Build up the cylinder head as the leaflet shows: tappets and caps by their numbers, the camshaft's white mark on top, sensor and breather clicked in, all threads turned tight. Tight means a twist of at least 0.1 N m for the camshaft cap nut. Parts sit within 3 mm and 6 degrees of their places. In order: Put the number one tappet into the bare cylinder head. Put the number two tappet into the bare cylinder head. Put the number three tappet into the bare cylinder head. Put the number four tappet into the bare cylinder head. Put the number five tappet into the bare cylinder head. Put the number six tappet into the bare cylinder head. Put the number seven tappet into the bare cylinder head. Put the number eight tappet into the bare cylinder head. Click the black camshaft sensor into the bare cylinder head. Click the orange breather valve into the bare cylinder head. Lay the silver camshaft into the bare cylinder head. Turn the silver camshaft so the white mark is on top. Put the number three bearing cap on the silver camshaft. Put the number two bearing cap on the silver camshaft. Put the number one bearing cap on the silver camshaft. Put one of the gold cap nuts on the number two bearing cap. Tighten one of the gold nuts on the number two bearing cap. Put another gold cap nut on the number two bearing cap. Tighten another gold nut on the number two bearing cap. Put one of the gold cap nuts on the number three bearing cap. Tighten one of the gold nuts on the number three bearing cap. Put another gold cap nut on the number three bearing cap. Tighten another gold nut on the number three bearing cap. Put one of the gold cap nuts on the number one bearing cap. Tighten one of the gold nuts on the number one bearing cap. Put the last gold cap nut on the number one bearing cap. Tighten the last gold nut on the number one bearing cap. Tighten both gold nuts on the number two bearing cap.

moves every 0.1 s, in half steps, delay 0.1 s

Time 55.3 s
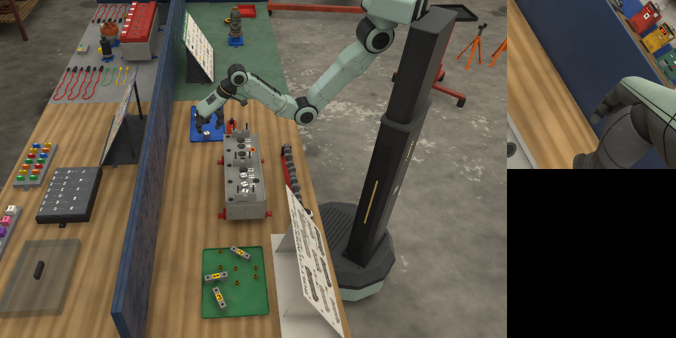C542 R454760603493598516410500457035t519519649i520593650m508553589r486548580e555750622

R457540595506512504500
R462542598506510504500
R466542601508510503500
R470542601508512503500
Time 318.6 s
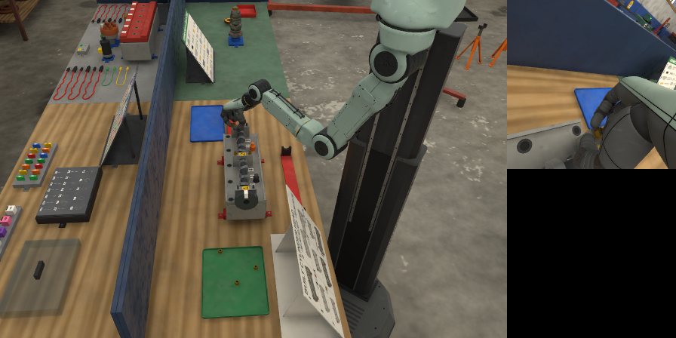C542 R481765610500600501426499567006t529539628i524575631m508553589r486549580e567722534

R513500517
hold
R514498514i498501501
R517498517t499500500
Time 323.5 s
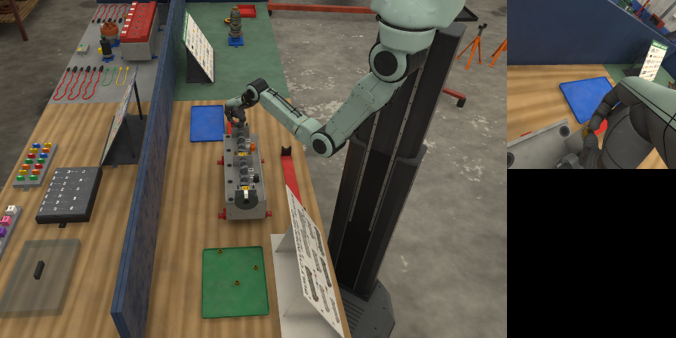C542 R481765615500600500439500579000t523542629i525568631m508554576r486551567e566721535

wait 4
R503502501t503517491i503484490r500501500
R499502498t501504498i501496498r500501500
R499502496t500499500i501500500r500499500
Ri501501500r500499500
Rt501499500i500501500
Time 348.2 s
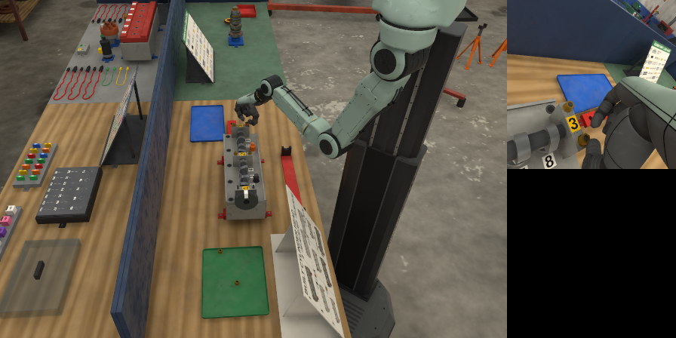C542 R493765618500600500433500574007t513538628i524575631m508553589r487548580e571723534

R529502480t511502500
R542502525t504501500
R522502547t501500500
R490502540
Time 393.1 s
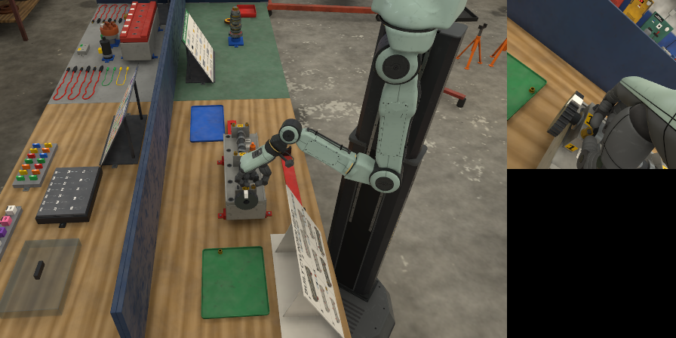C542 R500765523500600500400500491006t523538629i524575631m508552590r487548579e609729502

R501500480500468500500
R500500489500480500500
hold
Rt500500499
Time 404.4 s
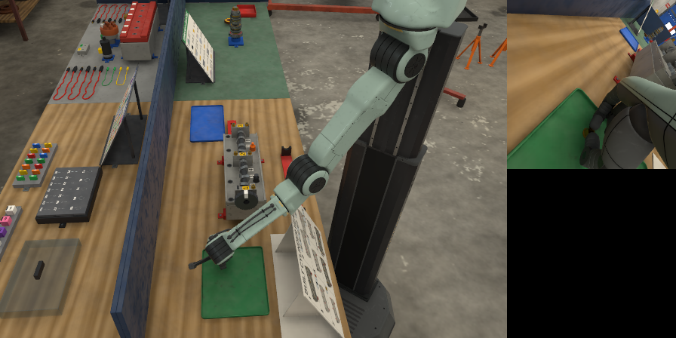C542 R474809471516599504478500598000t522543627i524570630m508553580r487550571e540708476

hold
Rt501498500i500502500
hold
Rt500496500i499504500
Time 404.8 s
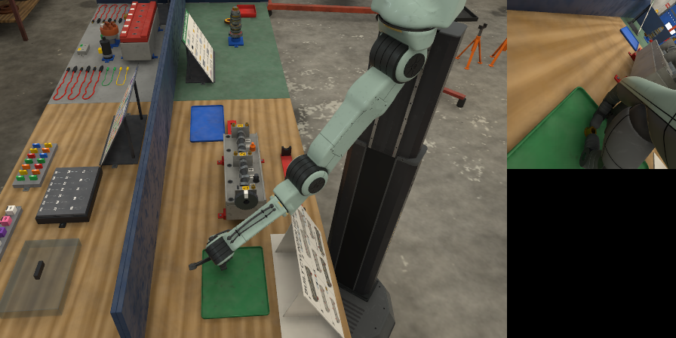C542 R475810471517599504478500598001t521542627i524572630m508553580r487550571e540708476

hold
Rt500498500
hold
Rt500501500
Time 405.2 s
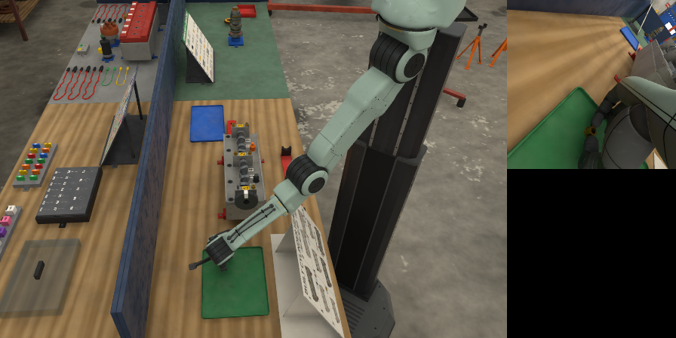C542 R475810471517599504478500598006t522539627i524575630m508553580r487550571e540708476

hold
Ri500499500
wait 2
Rt500501502i500498501m500500510r500499509
R500500500500498500500t500503502i500496501
Ri500496500
R500502500500500500500t501504500i501495500
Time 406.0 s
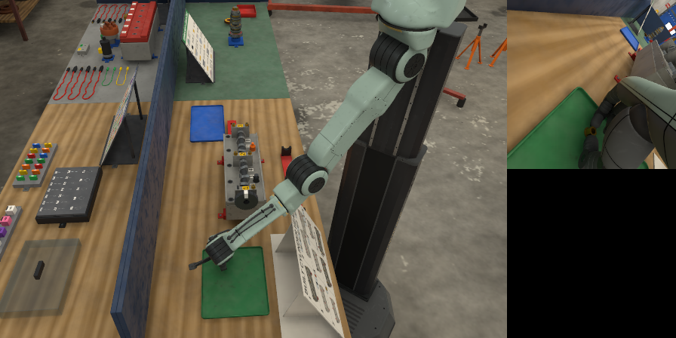C542 R475810471517599504478500597004t522540628i524573631m508552588r487548578e540708476

Rt500499500i500499500
Rt501502498i501497498m500500499r500500499
Rt501505497i501495497m500499496r500500496
R500498500t501508496i501493496
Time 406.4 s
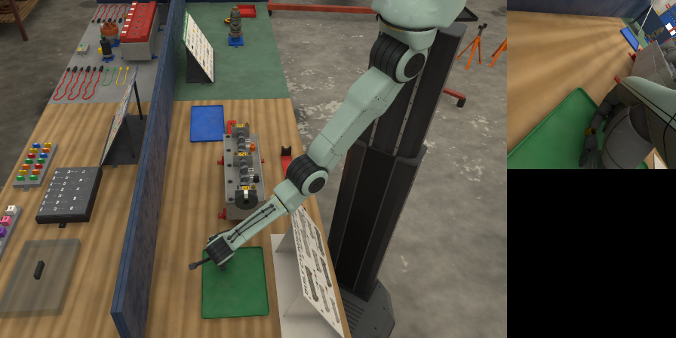C542 R474810471517599504478500597002t522541629i524571631m508553590r487549580e540708476

R499484498500502500500t501507497m500500496r500500496
R500470500i501493497m500500496r500500497
R501454502500496500500m500500496r500500497
R501444502500492500500m500500496r500500497
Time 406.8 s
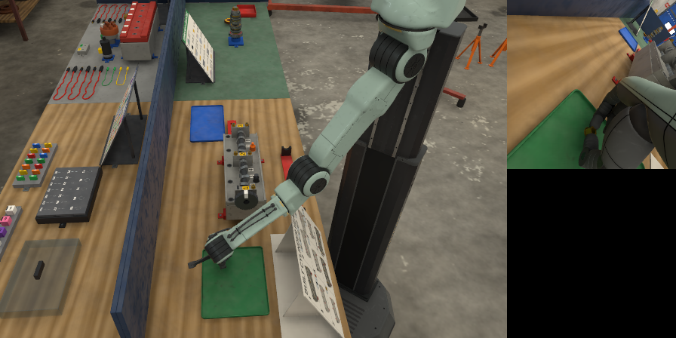C542 R474807471517599504478500598000t522542628i524570630m508552585r487549575e542710477

R499434503500488500500t500508497i501492497m500500496r500501497
R498428507500484500500
R497426510500482500500m500500496r500501497
R494422517502476499500
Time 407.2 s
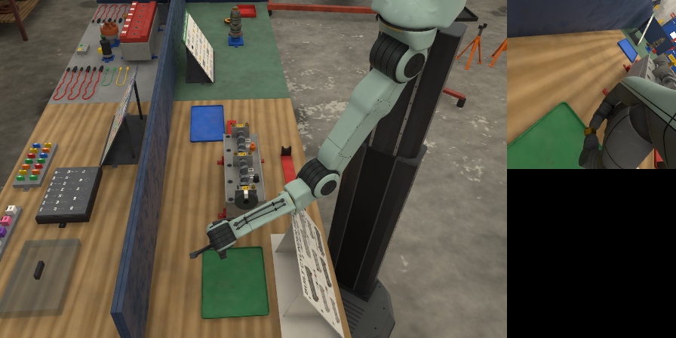C542 R474793472516599505470500595000t522542628i524570631m508552580r487549571e552717482

R489416528502472499500i502492496m500501497r500501497
R486420542502464499500
R479424557500456500500
R477436569500450500500
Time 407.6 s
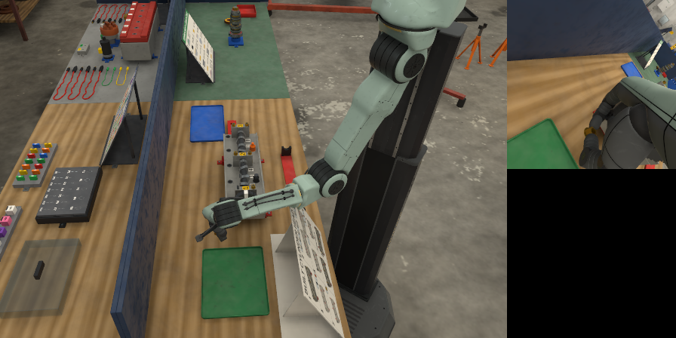C542 R472775478514599509450500587000t522542628i525570631m508553576r487551568e559721488

R479452574502448499500
R488462571502448499500
R498466563501450502500
R510470554501450502500
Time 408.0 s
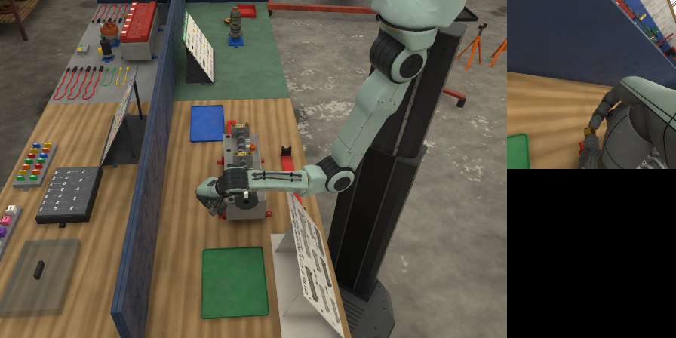C542 R468763493511598513421501561000t522542628i525570631m508553576r487551568e567725497

R518472549501448502500
R523472545501448502500
R528474541501450502500
R533476537500450500500
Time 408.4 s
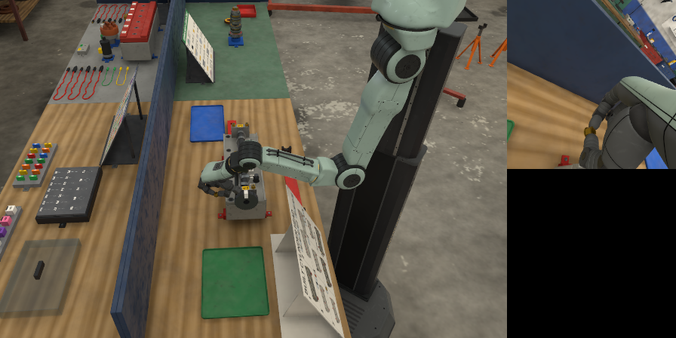C542 R471757504504599516403500526001t522542628i525570631m508553576r487551568e579728504

R537480535500450500500
R536482533502450499500
R535486530502450499500
R531490527500448500500
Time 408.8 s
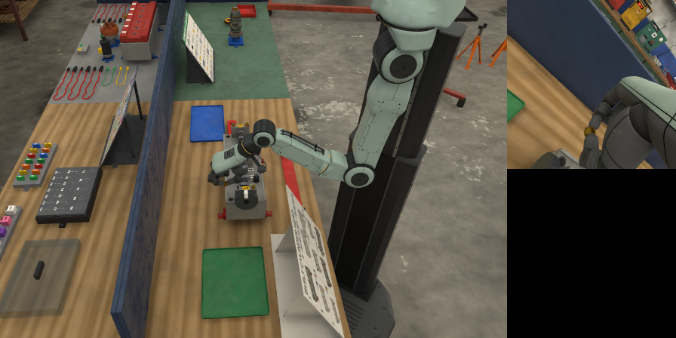C542 R478752512497599517401499488000t522542628i525570631m508553576r487551568e588729507

R529498525499448498500
R524504523499450498500
R520512518500450500500
R516518513500450500500
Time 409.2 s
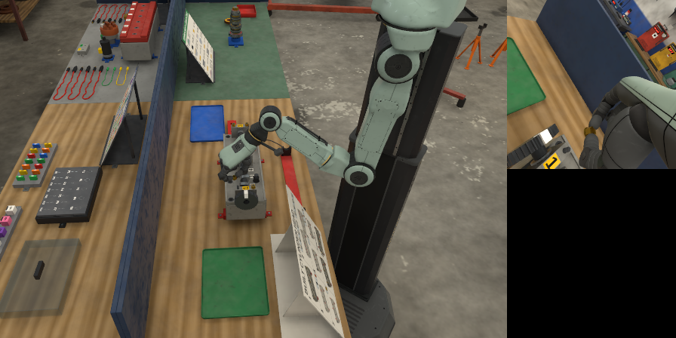C542 R484751518491599515413499451000t522542628i525570631m508553576r487551568e589729508

R512524510501450497500
R507530506501460497500
R501536504499478498500t502507497i501492495m500501499r500501499
R501528502500490500500
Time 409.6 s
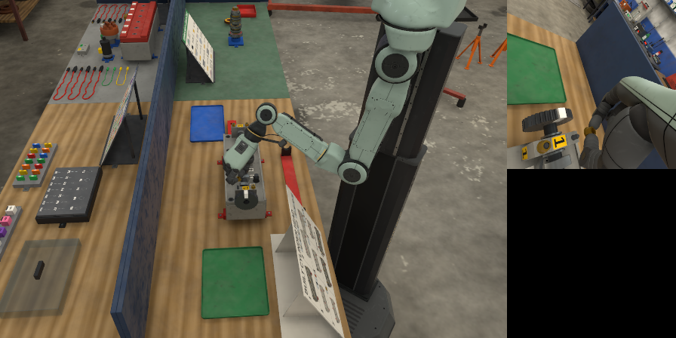C542 R487756520486598511436500423000t522542628i525570631m508553576r487551568e585729511

R500512500
hold
hold
hold
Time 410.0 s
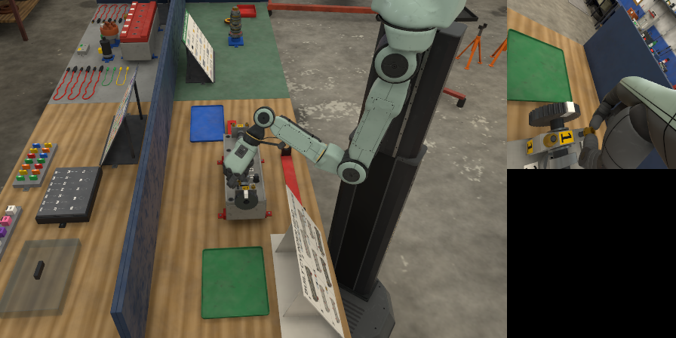C542 R487760520486598510439500420001t523542629i525569630m508554575r487552567e585729511

R500500500501500504500
R499502498503500507500
R499504496502500510500
R499506496502500510500
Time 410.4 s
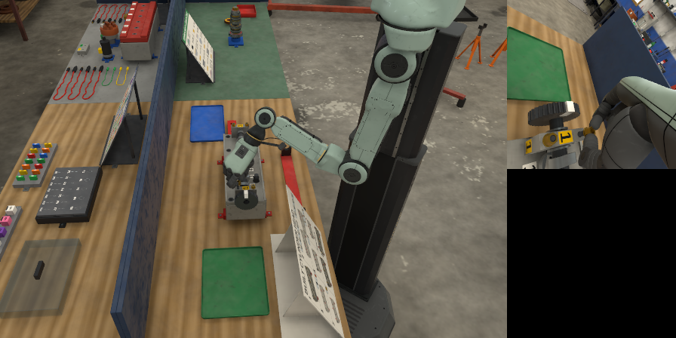C542 R486760520483598511439499420001t523542629i525569630m508554575r487552567e586729510

R499510498503500507500
R500514500501500504500
R500514500
R500512500
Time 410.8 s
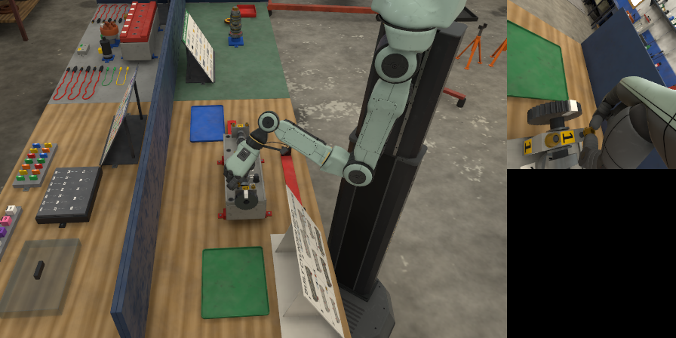C542 R486762520478597513440496420001t523542629i525569630m508554575r487552567e590730509

R500508500
hold
hold
Rt500504498i500497499
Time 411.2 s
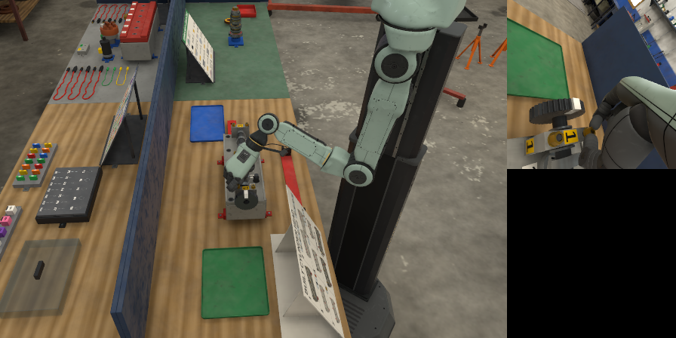C542 R486764520478597512440496420001t523542629i525569630m508554575r487552567e590730509

R500500500500498500500t500499500i500499500
Ri500501500
R500500500500502500500t500499500
R500500500496502495500t500499500i500501500
R500500500492500486500t500498500i500501500
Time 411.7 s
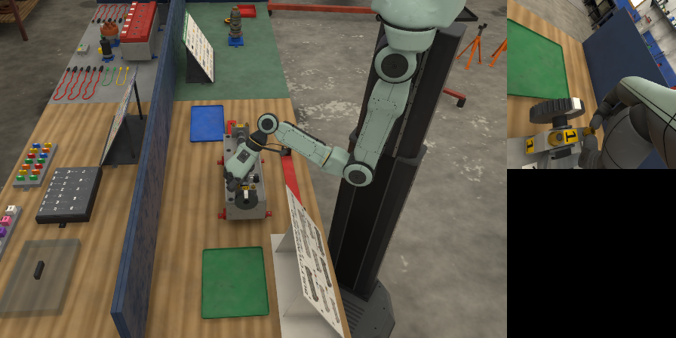C542 R486764520478597512440496420003t523540629i524571630m508554575r487552567e590730509

R500500500488500479500t500497500i500503500
R498498501486500475500i500503499
R498500501487500477500m500499503r500499502
R499500503489500483500i499501500m500498508r500498506
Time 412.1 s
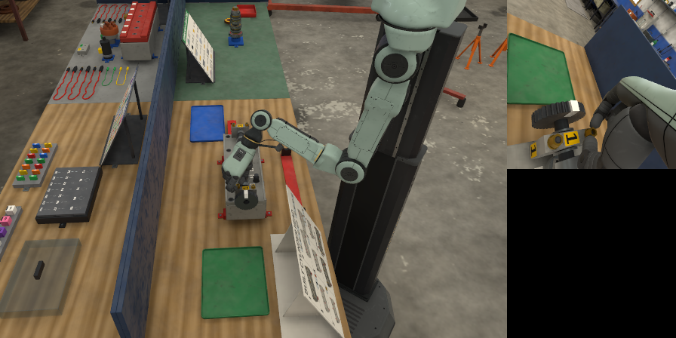C542 R486764519492600505439499421007t522538629i524573630m508554575r487552567e582729512

R489498511495500491500m500499510
R478498515m500499509r500499506
R477500502t500501500i500501501m499500506r500499507
R486500486m499500504r500499506
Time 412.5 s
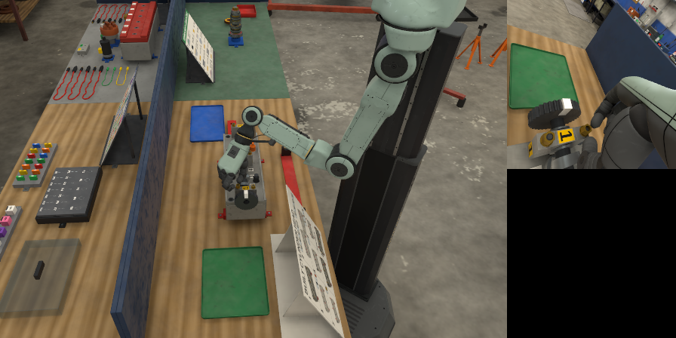C542 R484764521500600500439500421007t522537629i524574630m508552585r487550573e575727515

R516500468500500500500
R544500464r500500502
R551500487
R538502516t507503499m500500501
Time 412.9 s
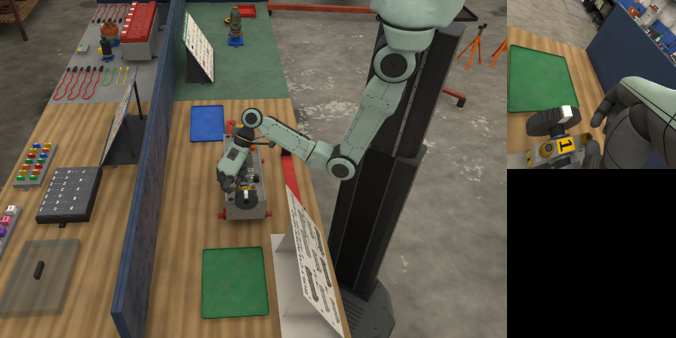C542 R486764517500600500439500421010t517535630i524575631m508552589r487549579e578728513

R496500536t502502499
R459502539
R446502516t499500500
R462502484i500496499
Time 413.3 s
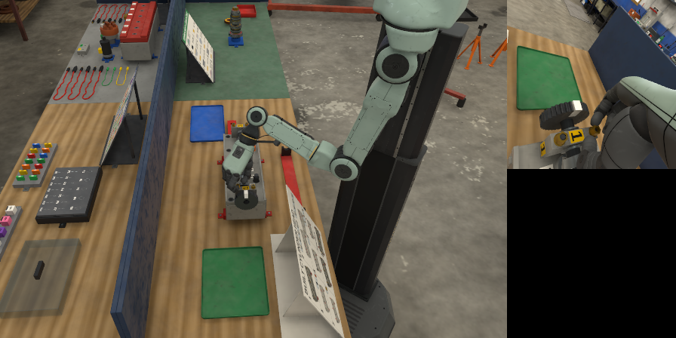C542 R487764521500600500440499420008t523538629i524578632m508552590r487549580e577728515

R507498461
R544496458i500499500
R552498485
R538502516t506504498
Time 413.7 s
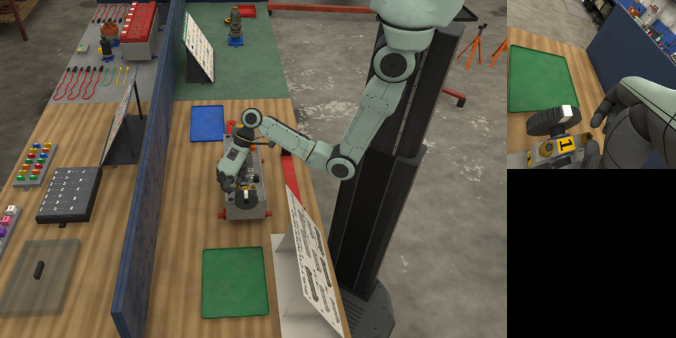C542 R486764517500600500439500421010t518534630i524575631m508552590r487549580e578728513

R494502541t502502499
R456502542t500501500
R446500516t499500500
R464502484i500496498
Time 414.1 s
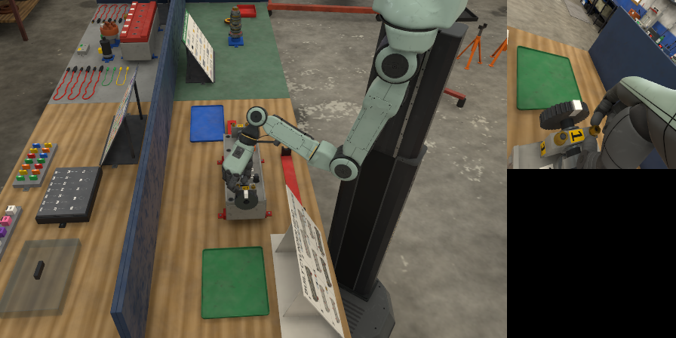C542 R487764521499600500440499420008t523538629i524578632m508552590r487549580e577728515

R507500461i500499499
R544498458
R552498485
R536500516t506503498
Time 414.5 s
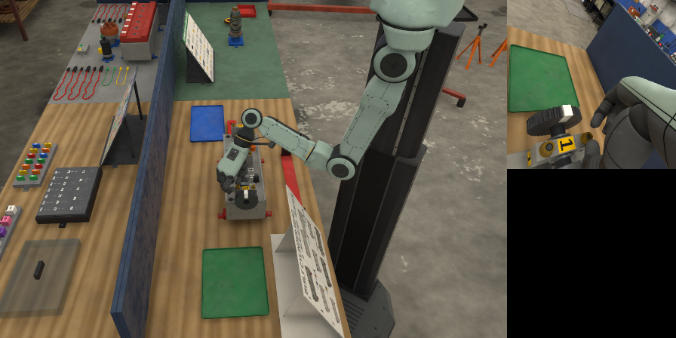C542 R486764517500600500439500421009t517535630i524575630m508552590r487549580e578728513

R493502539t502502499
R458502542t501501500
R446500516
R464500484
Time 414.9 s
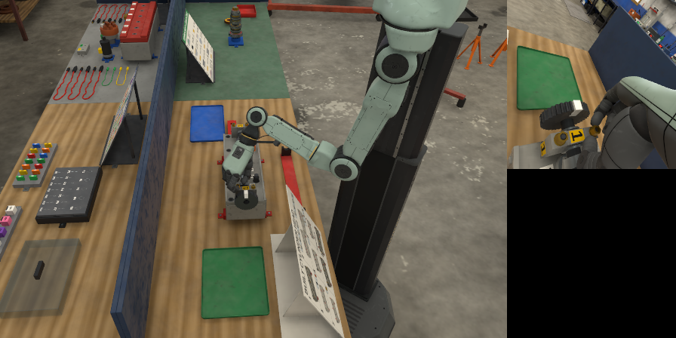C542 R487764521500600500440499420008t523538628i524578631m508552590r487549580e577728515

R507500461t499500500
R544498458
R552500485
R538502516t506503499
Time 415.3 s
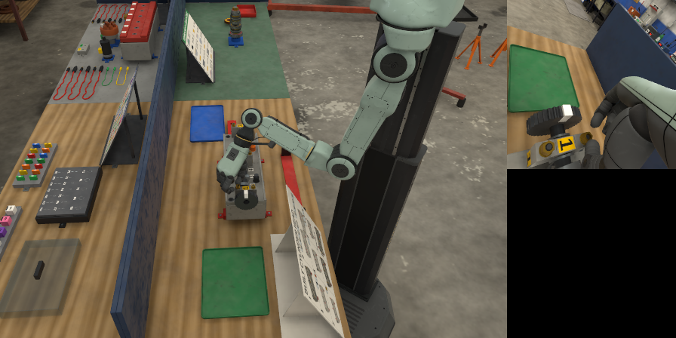C542 R486764517500600500439500421010t517535630i524575630m508552590r487549580e578728513

R493502539
R456502542t501500500
R446500516
R461500487
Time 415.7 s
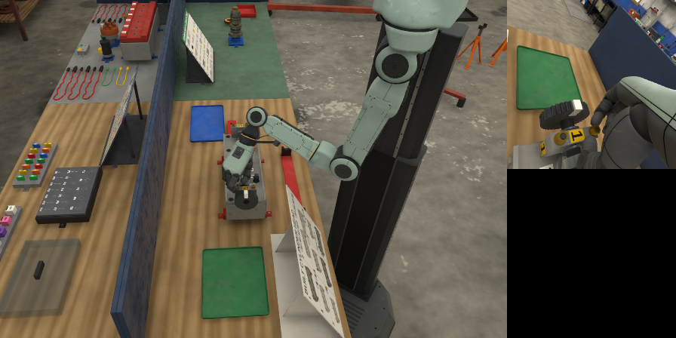C542 R487764521500600500440499420008t523538629i524578631m508552590r487549580e577728515

R483500479
R498498488
hold
hold
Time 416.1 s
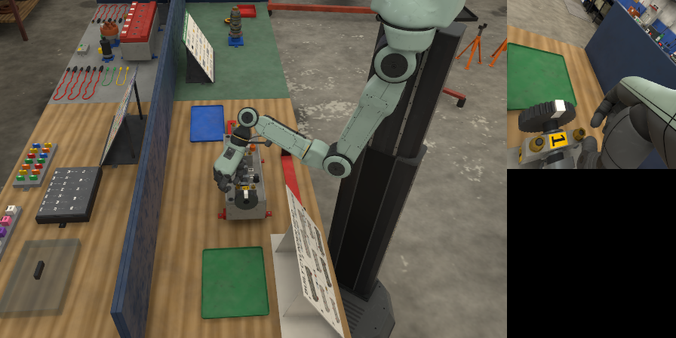C542 R482765519500600500439500421007t523538629i524575630m508552590r487549580e574727515

hold
hold
R526500479
R549498466
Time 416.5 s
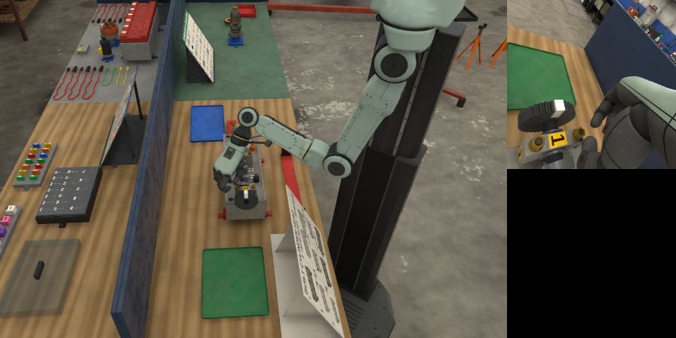C542 R481765519500600500439500421007t523538629i524575630m508552590r487549580e574727515

R553500486
R537502514t505504498
R495502536t501502499
R458502542
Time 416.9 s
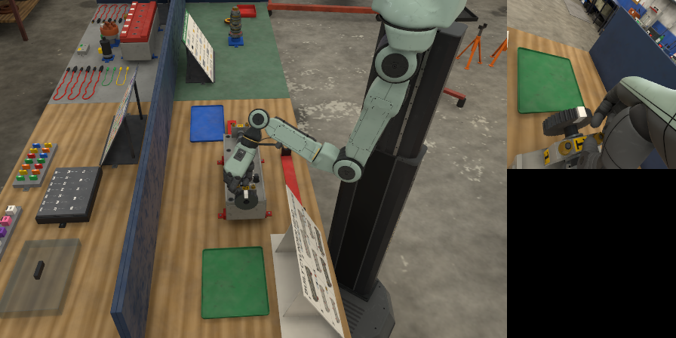C542 R491764518499600500439499421007t522537629i524575630m508552590r487549580e582729513

R449500517
R464500484
R504500460
R542498458
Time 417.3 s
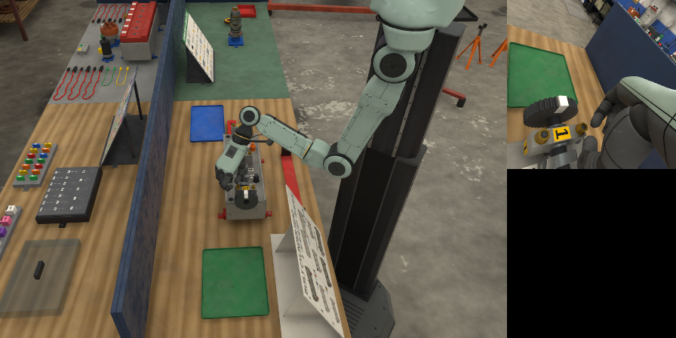C542 R482765520500600499439500421006t523538628i524575631m508552590r487549580e574727515

R552498485t502500500
R540502515t506503499
R495502538
R458502542t500501500
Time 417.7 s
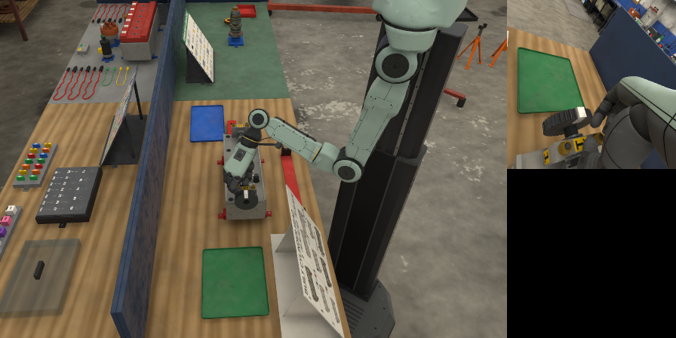C542 R491764518500600500439500421007t522537629i524575630m508552590r487549580e581729513

R446500516
R462500484
R505500462
R544498458
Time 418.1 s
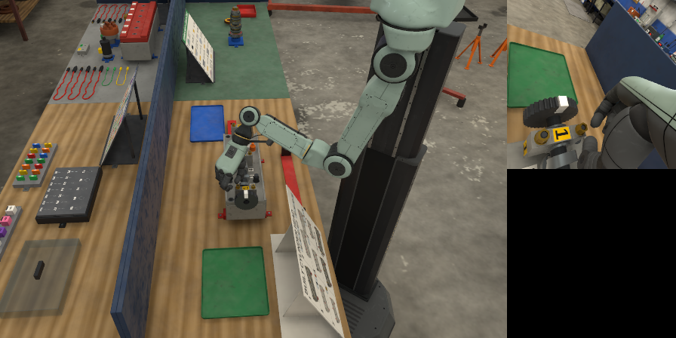C542 R482765520500600499439500421006t522538629i524575631m508552590r487549580e574727515

R552498485t502500500
R538502516t506503498
R493502539
R458502542
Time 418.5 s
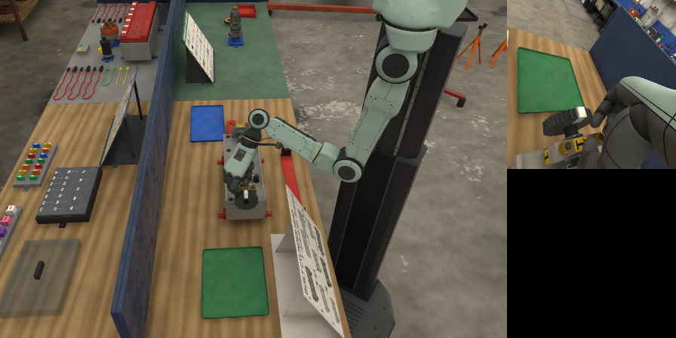C542 R491764518499600500439499421007t522537629i524575630m508552590r487549580e581729513

R448500515t499500500
R464500484
R507500461
R544498458
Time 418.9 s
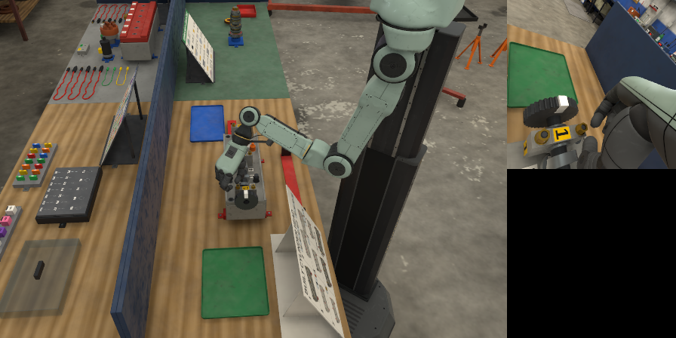C542 R482765520501600499439500421007t522538628i524575631m508552590r487549580e574727515

R552498485t502501500
R536502516t506503499
R493502539
R457502540t501501500
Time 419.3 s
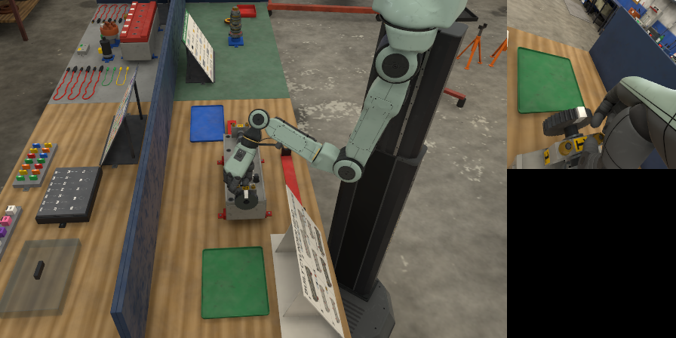C542 R491765518499600500439499421007t522537629i524575630m508552590r487549580e581729513

R446500516
R465500486t499500500
R507500461
R544498458
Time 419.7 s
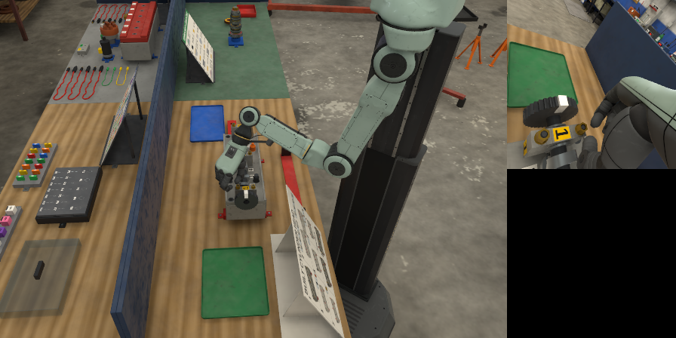C542 R482765520501600499439500421006t523538629i524575630m508552590r487549580e574727515

R552498485
R538502516t506504499
R493502539t502502499
R458502542t501500500
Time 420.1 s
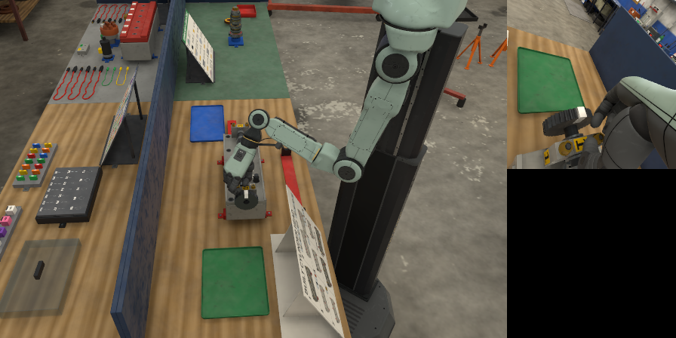C542 R491765518499600500439499421007t522538629i524575630m508552590r487549580e582729513

R446500516
R464500484
R507500461
R542498458
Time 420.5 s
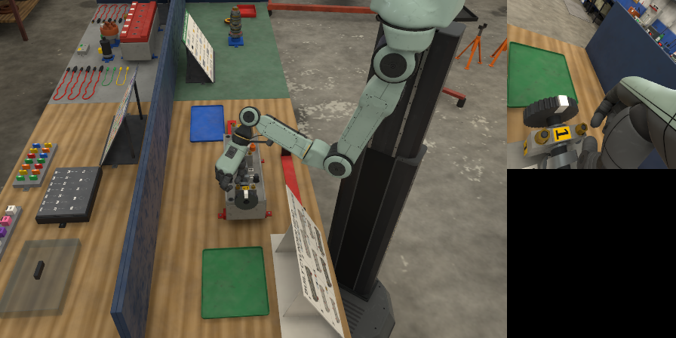C542 R482765520501600499439500421007t523538629i524575631m508552590r487549580e574727515

R552498485t502501500
R538500516t505504498
R493502539t501502499
R459502543
